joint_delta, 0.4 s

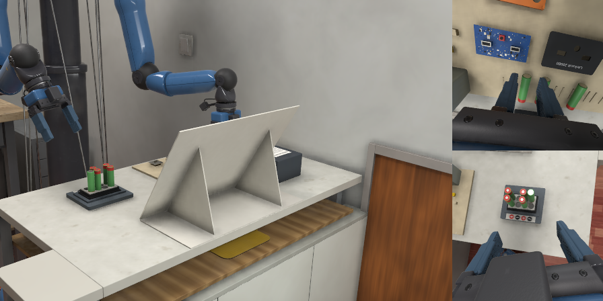R joints -16 3 114 14 -87 -24, 511 -31 174, 39 37 -84, 68 -73 0, 94. L joints 41 7 94 1 -97 -15, 397 483 57, 7 3 -100, -44 90 0, 33. Torso joints 767. Base. Camera 1901 -63 562, -90 32 -31, 33 94 4

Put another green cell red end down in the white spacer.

L501496492500515496494 B500500500
